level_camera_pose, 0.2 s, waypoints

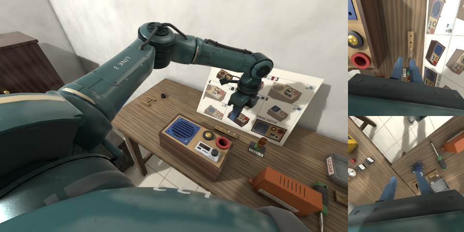R 531 257 -102, 0 100 1, -52 -1 85, 49. L 248 383 383, 0 100 -1, 76 0 64, 17. Base. Head 37 45. Camera 1320, 0 71 71, 100 0 0
R633564224500600501448499585049 L562596346500600499576500564017 B500500500 E500500

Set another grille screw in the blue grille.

L566605348501600499564500577017
